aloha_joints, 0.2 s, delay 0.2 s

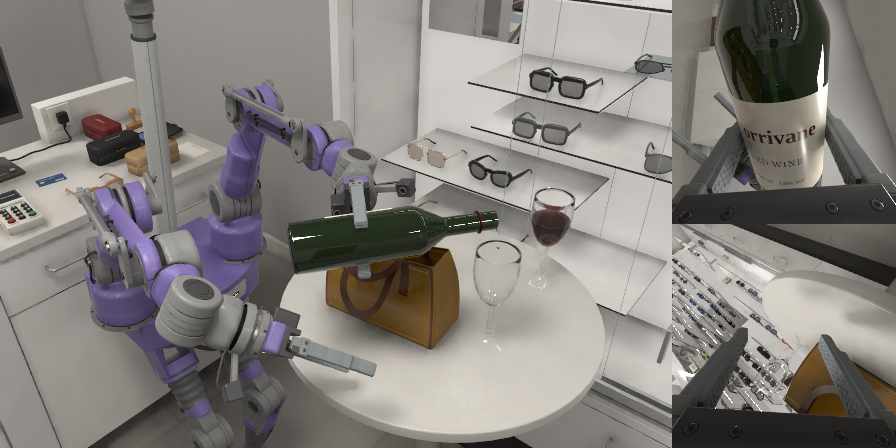R joints 19 39 70 64 64 -128, 725 -223 1186, 62 62 -48, -74 27 -61, 80. L joints -17 22 78 103 30 161, 679 -148 1327, 69 -72 3, -5 -1 100, 71. Torso joints 292. Camera 1143 -686 1803, -59 62 -53, 74 67 -3
[-0.289, 0.384, 1.354, 1.804, 0.532, 2.802, 0.89, 0.323, 0.676, 1.229, 1.116, 1.111, -2.229, 1.00, 0.292]

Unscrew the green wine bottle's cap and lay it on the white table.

[-0.289, 0.381, 1.351, 1.803, 0.532, 2.800, 0.77, 0.323, 0.671, 1.232, 1.116, 1.111, -2.230, 1.00, 0.292]
